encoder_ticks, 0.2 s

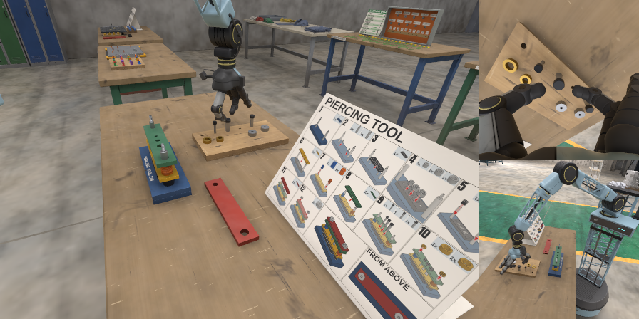R joints 28 63 2 81 -4 35 -4, 750 -342 80, 0 -1 -100, 94 -33 0, 46, tips 0 -36 159, 30 125 157, 0 33 161, -30 122 160. Torso joints 735. Base. Camera -144 -483 471, 84 9 -54, 12 -99 1
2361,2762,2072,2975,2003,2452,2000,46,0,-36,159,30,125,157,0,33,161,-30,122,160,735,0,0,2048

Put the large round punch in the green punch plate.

2367,2772,2077,2970,2005,2447,1995,42,0,-35,161,30,123,159,0,30,161,-30,124,158,735,0,0,2048
